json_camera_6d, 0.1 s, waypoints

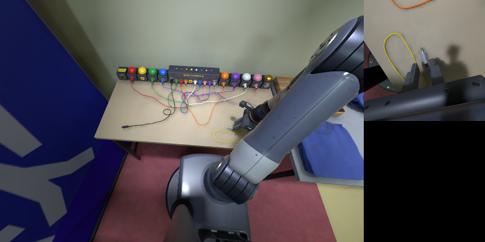R 303 23 750, -32 34 89, 36 -82 44, 24. Base. Head 5 62. Camera 729, 0 -47 -88
{"arm": {"position": [0.303, 0.023, 0.750], "rotation": [-0.877, -0.459, -0.141, 0.360, -0.822, 0.441], "gripper": 0.024}, "base": [0.000, 0.000, 0.000], "head": [0.087, 1.080]}

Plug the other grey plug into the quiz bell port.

{"arm": {"position": [0.292, 0.038, 0.786], "rotation": [-0.886, -0.434, -0.162, 0.326, -0.832, 0.449], "gripper": 0.024}, "base": [0.000, -0.001, 0.000], "head": [0.083, 1.077]}
